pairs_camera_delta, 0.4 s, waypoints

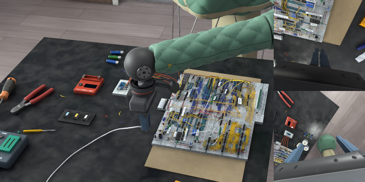R -225 -431 1619, 8 80 59, -45 -50 74, 110. L 26 97 1296, 7 80 59, -30 59 -75, 7. Camera 919, -8 -80 -59

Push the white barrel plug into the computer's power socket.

R: position x=-1 y=+0 z=+0 rotation rx=-0.1 ry=+0.0 rz=+0.0 | L: position x=+40 y=+1 z=+12 rotation rx=+0.0 ry=+0.3 rz=+0.2 grip=-7
